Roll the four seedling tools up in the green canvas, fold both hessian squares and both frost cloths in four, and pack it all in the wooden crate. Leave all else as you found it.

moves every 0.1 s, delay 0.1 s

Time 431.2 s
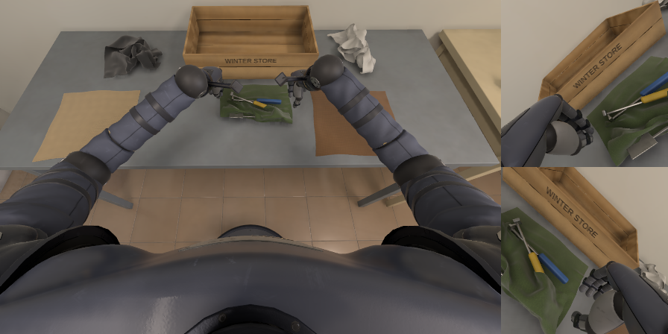C566 R538630377500600500487500599032t515523624i521571625m504570625r488571622l472573609e595600295 L474626379500598518489517402000t514458625i521448626m504450626r487449622l472447609e409599296 E500566

hold
hold
hold
hold
hold
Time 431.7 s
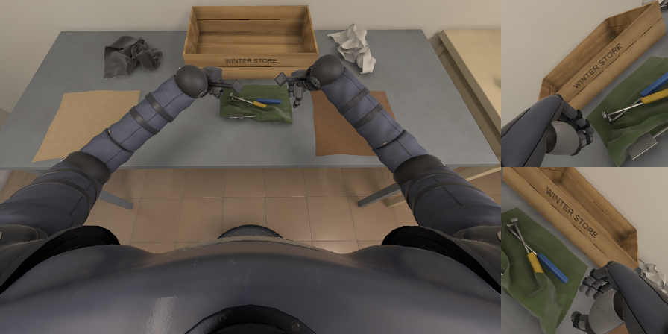C566 R538630377500600500487500599032t515523624i521571625m504570625r488571622l472573609e595600295 L474626379500598518489517402000t514458625i521448626m504450626r487449622l472447609e409599296 E500566

hold
hold
hold
hold
hold
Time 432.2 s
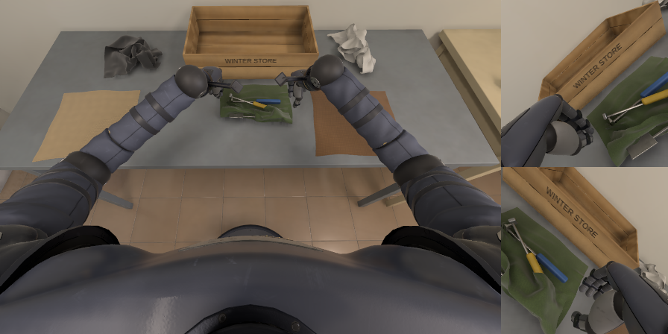C566 R538630377500600500487500599032t515523624i521571625m504570625r488571622l472573609e595600295 L474626379500598518489517402000t514458625i521448626m504450626r487449622l472447609e409599296 E500566

hold
hold
hold
hold
hold
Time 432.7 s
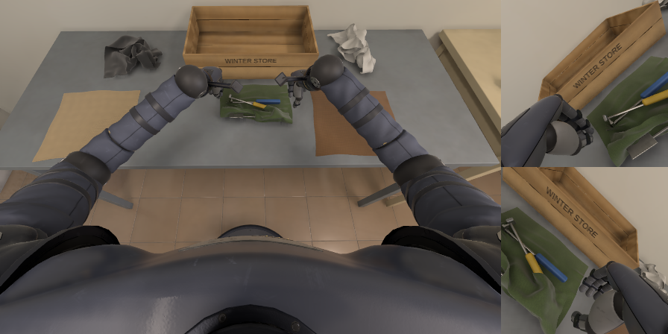C566 R538630377500600500487500599032t515523624i521571625m504570625r488571622l472573609e595600295 L474626379500598518489517402000t514458625i521448626m504450626r487449622l472447609e409599296 E500566

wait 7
Li500502499
hold
hold
hold
hold
Lt500496498i499503499
hold
hold
Lt501495499i500503499
L501500501t501496499
R503499500500499500500 L502500502498500500500t501499500i500501500m500499500r500498500l500498500
R506498500 L505500504496500500500t501504500i500496500m500495500r500495500l500495500
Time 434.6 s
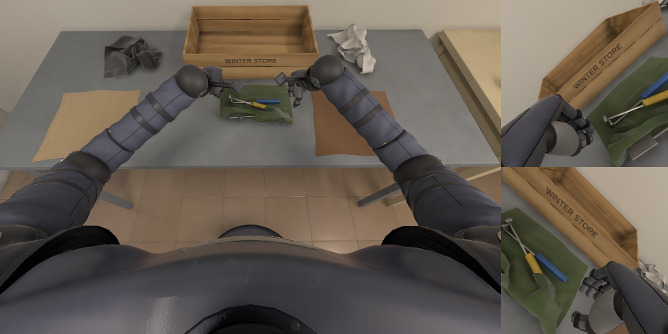C566 R539630377500600500486500599032t515523624i521571625m504570625r488571622l472573609e595600295 L474626379500599516489516402000t514458624i522448626m504450626r487449622l472446609e410599297 E500566

R509497499500498500500 L508500506495501500500t500508500i500491501m500491501r500492500l500494500
R510496499 L511499506495501500500t500506500i500495500m500495500r500495500
R511496498500498500500 L512500506494500500500t500507500i499494499m500493499r500493500l500493500
R513496497500497500500 L513500506494500500500m500496499r500496500l500495500
R514496497500497500500 L514500506495501501500t501506500i500494500m500493500r500494500l500493500
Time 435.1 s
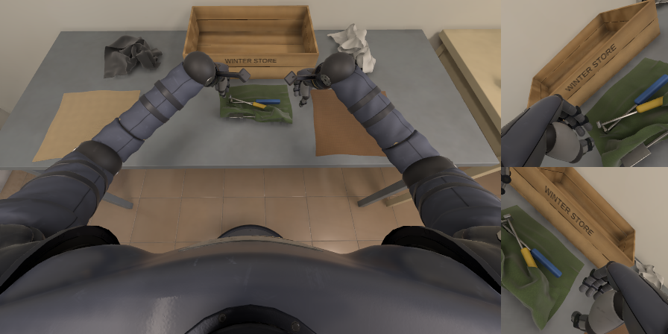C566 R544628377500600500482500598032t515523624i521571625m504570625r488571622l472573609e600598293 L480626382500600506488506401012t514467624i521439625m504440625r487439622l472437609e417597303 E500566

R514496497500497500500 L516500505496501500500t501505500r500496500
R513496496500497500500 L517501504496500500500t500506500i500494500m500494500r500494500l500494500
R514496495500497500500 L517501504496500500500t500505500m500495500
R515496495500497500500e515492492 L518502504496500500500t500505500i500495500m500495500r500495500l500495500
R516496496500497500500 L519502504496500500500t500505500i500495500m500496500r500495500l500496500
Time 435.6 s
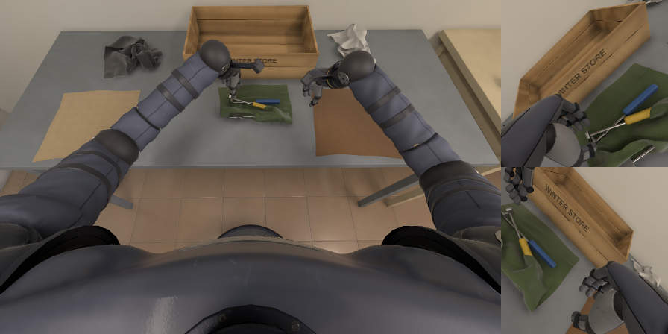C566 R552626374500600500476500597032t515523624i521571625m504570625r488571622l472573609e607595289 L489627385500600497487497401029t515475624i521431625m504431625r487431622l472429609e427595308 E500566

R517496495500497500500 L520502503497500500500t500505500i500495500m500495500r500495500l500495500
R517496494500497500500 L521504502497500500500t500505500i500495500m500495500r500495500l500495500
R517496493500496500500 L523506502498500500500t500505500i500495500m500495500r501495500l500495500
R518496493500496500500 L524508503498500500500t500505500i500495500m500495500r501495500l500495500
R518496492500497500500 L524510502498500500500t500505500i500496500r500496500l500496500
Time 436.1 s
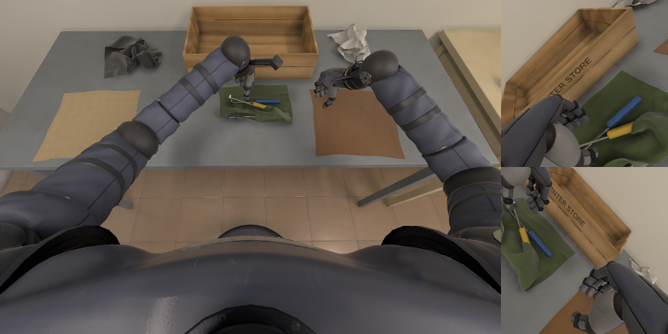C566 R562624371500600500470500595032t515523624i521571625m504570625r488571622l472573609e615591284 L502630386500600491487491401044t515482624i521423625m503423625r488423622l472421609e440593312 E500566

R516497493500497500500 L522510501t500504500i500497500m501496500r500496500l500496500
R513498494499497500500 L517507500499500500500i500498500
R508498496 L511504500
R504499498 L505502500
hold
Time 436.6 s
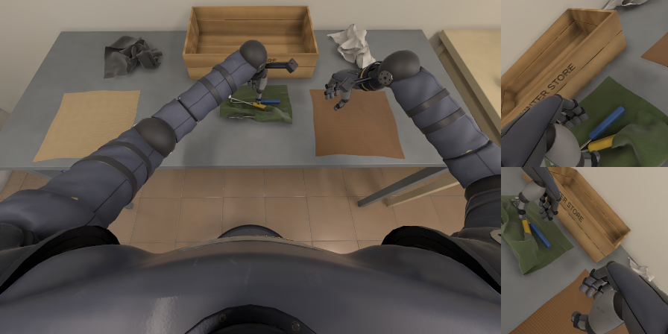C566 R568622369500600500466500594032t515523624i521571625m504570625r488571622l472573609e619588280 L510634386500599489487489401051t515486624i521420625m504419625r488419622l472417609e447592313 E500566

hold
L499506501
L499512501
L500515500
L500514499
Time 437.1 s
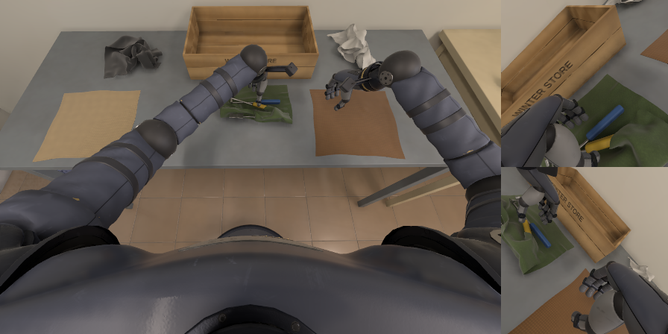C566 R568623368500600500466500594032t515523624i521571625m504570625r488571622l472573609e619588280 L510638387500599489487490401051t515486624i521420625m504419625r488419622l472417609e448594312 E500566

L500514499
L500513500
L500508500
hold
L500500500
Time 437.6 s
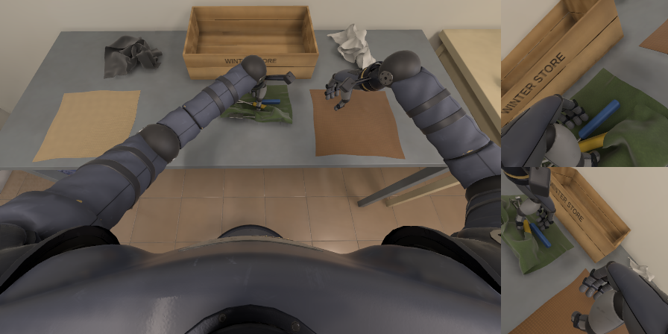C566 R568623368500600500466500594032t515523624i521571625m504570625r488571622l472573609e619588280 L510643386500599489487490401052t515486624i521420625m504419625r488419622l472417609e449595311 E500566

hold
Lt500495500i500504500m500504500r500504500l501503500
Lt500487500i500512500m500512500r500512500l501511500
Li500512500m500512500r500512500l500511500
Lt500493500i500505500m500512500r500512500l500510500
Lt501498499m500500499r500504500
Lt501491498i500505499m500501499r500503500l500505500
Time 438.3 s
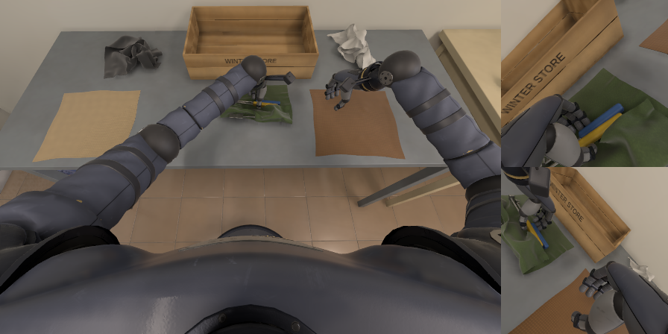C566 R568623368500600500466500594032t515523624i521571625m504570625r488571622l472573609e619588280 L510643386500599490487490401029t515475624i521431625m504433626r488434622l472430610e449595310 E500566

Lt501486497i500508499m500502499
Lt501489497i500507498
Lt501489497i499509498m500505499r500502500l500502500
Lr500503500
hold
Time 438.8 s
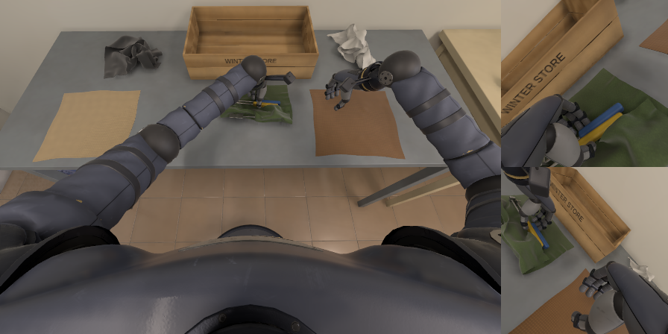C566 R568623368500600500466500594032t515523624i521571625m504570625r488571622l472573609e619588280 L510643386500599490487490401026t515472623i521432625m504432625r488435622l472434610e449595311 E500566

Lt501488497
hold
Li500508498
hold
hold
hold
Lt500488497
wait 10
Lm500505498
hold
hold
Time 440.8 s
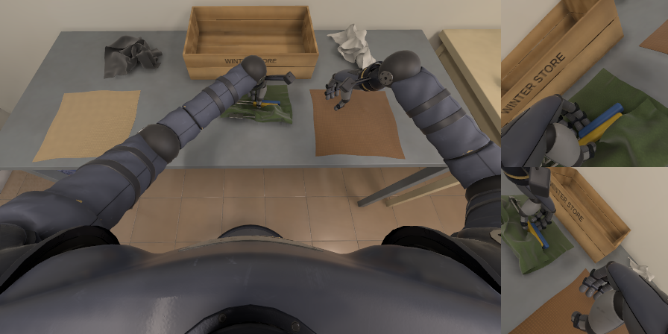C566 R568623368500600500466500594032t515523624i521571625m504570625r488571622l472573609e619588280 L510643386500599490487490401026t515473624i521432625m504432625r488438622l472435610e449595311 E500566

Li500508498
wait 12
Lt501489497
hold
hold
hold
hold
hold
hold
Lt501488498
hold
hold
hold
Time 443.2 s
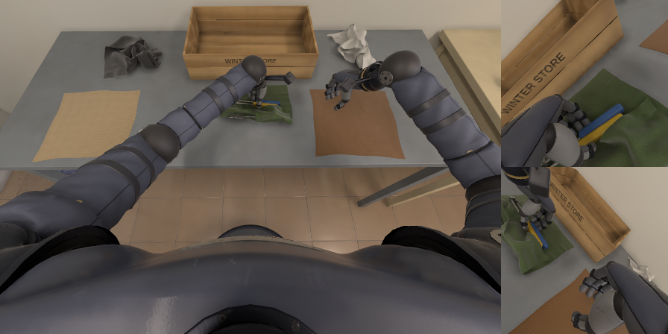C566 R568623368500600500466500594032t515523624i521571625m504570625r488571622l472573609e619588280 L510643386500599490487490401026t514473624i521432625m504433625r488438622l472435610e449595311 E500566

hold
hold
hold
Lt502488497
hold
hold
Lt501488497
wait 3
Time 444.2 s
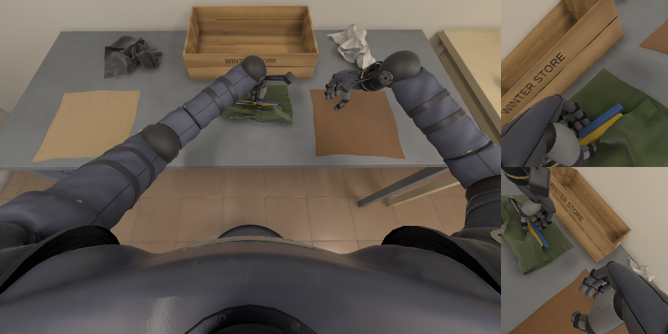C566 R568623368500600500466500594032t515523624i521571625m504570625r488571622l472573609e619588280 L510643386500599490487490401026t515473624i521432625m504433625r488438622l472435610e449595311 E500566

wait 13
Lt500488497
hold
hold
L500497502501499500500t501488497
L499493505e500494505
L499490506501498500500
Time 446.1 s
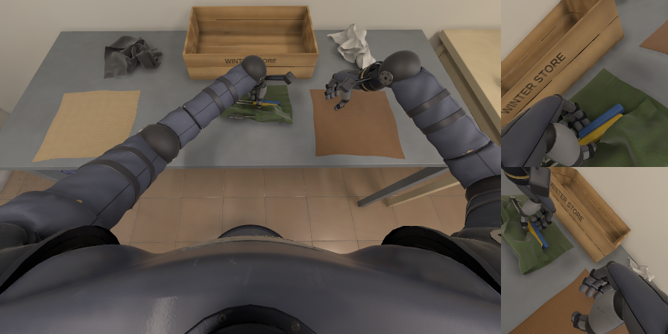C566 R568623368500600500466500594032t515523624i521571625m504570625r488571622l472573609e619588280 L510643387500600490488490401026t514473624i521432625m504433625r488438622l472435610e449594311 E500566

L498489506501497500500
L496487505501498500500
L493485504501498500500
L488482502501498500500
L484481501501498501500
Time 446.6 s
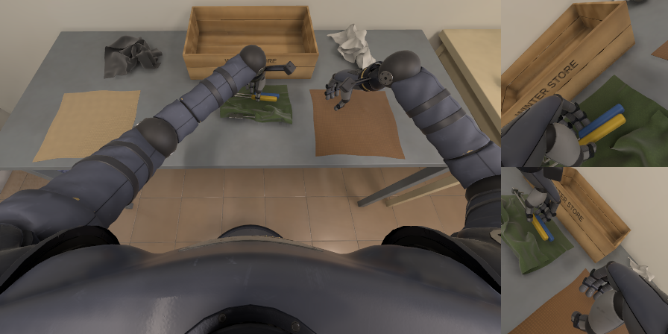C566 R568623368500600500466500594032t515523624i521571625m504570625r488571622l472573609e619588280 L508637390500600492492492401026t514473624i521432625m504433625r488438622l472435610e448592313 E500566

L488487500501498500500
hold
hold
hold
hold
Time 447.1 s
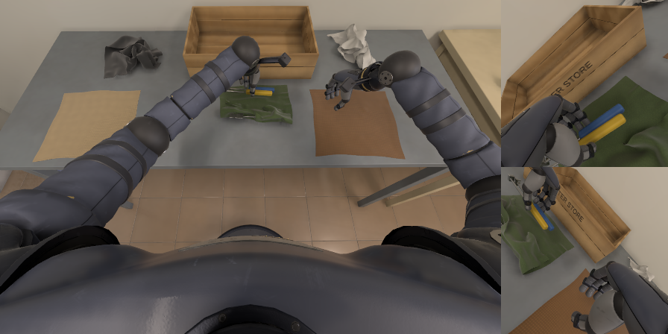C566 R568623368500600500467500594032t515523624i521571625m504570625r488571622l472573609e619588280 L503631390500600493494493400026t514473624i521432625m504433625r488438622l472435610e444592313 E500566

hold
hold
hold
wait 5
L488499500
L475498500
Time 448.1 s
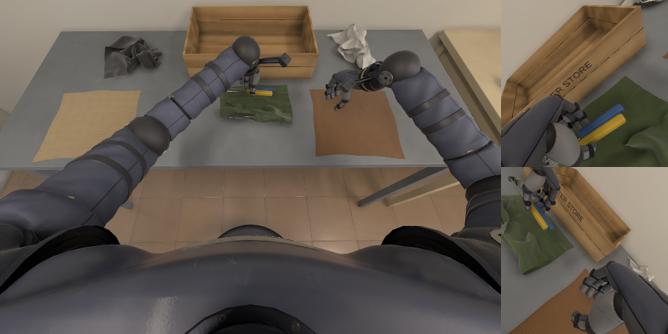C566 R568623368500600500467500594032t515523624i521571625m504570625r488571622l472573609e619588280 L501631390500600493494493400026t514473624i521432625m504433625r488438622l472435610e442592313 E500566

L462498499
R499499500 L455497499e463502493
L452498499
L452498498
L453499498
